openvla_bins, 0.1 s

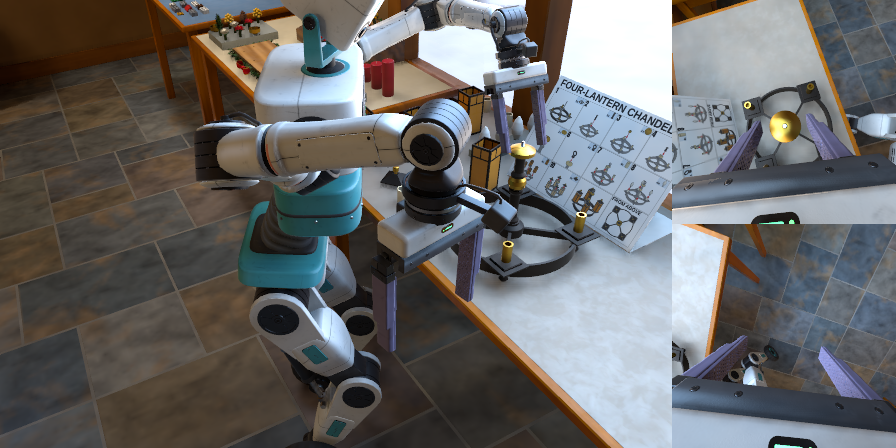R 118 116 778, 5 81 59, -79 39 -47, 128. L 412 -177 1319, 19 96 20, -94 23 -23, 78. Base. Camera 1701, -5 -81 -59

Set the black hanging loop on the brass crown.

128 128 128 128 128 128 255 123 120 132 125 142 138 156 128 128 128
